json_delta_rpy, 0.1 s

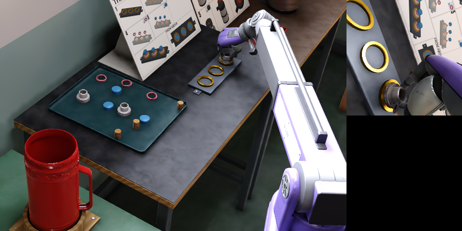R 386 -818 42, -1 -39 -92, 100 4 -3, 6, tips 16 26 122, 16 63 122, 7 33 70, -8 29 64, -17 31 57. Base. Camera 246 951 1200, 13 -76 -64, -96 -25 10

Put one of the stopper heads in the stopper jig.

{"arm": {"grip": 0.00, "thumb": {"thumb_x": -1.1, "thumb_y": -5.3, "thumb_z": 2.1}, "index": {"index_x": -0.4, "index_y": 4.4, "index_z": 1.8}}}
